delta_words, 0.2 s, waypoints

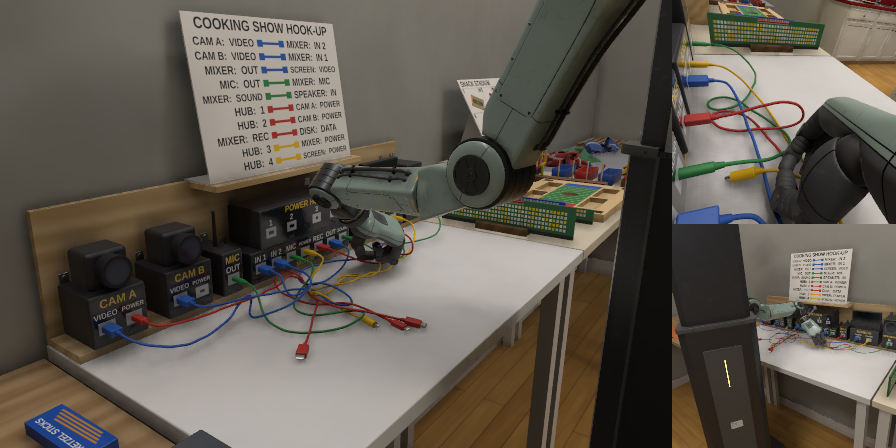R 82 415 1164, -10 91 41, 97 0 24, 0, tips 23 50 128, 26 61 129, 8 52 86, -14 49 76. Base. Camera 426, 0 27 96, 100 1 0

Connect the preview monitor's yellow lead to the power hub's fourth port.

R right 1 up 10 near 4t504522485i505480486m500500493r500501495 B500500501
